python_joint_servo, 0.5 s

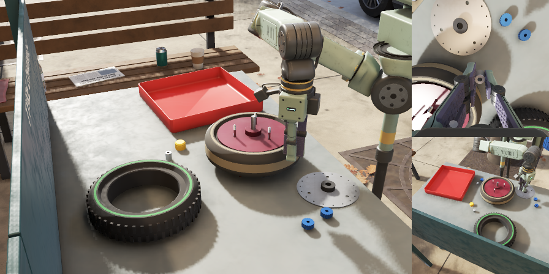R joints 39 114 -70 111 -60 99 118, 597 159 997, 0 -1 -100, 63 78 -1, 13. Torso joints 598. Camera 1036 962 1547, -25 -83 -49, -95 31 -4
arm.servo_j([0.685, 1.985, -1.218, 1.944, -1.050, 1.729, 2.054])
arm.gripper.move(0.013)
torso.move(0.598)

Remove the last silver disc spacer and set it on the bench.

arm.servo_j([0.571, 1.912, -1.398, 2.012, -1.190, 1.574, 2.090])
arm.gripper.move(0.000)
